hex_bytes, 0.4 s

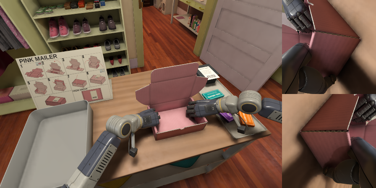R 252 564 390, -7 79 60, -98 6 -19, 7, tips 15 47 124, 20 69 124, 4 69 124, -13 68 121, -28 69 109. L 16 564 340, -2 83 56, -99 8 -15, 5, tips 17 -43 123, 22 -63 125, 5 -63 125, -12 -63 123, -27 -64 109. Base. Camera 584, -4 73 68, 100 5 0

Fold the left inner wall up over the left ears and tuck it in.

83E8737FE6B5812880BE07F07308087FD8978098008858007FE88B80480287D8007E380A7A47D98127EFC3D7FE8BE8068037688038007758047FF7767F880278480C800800800
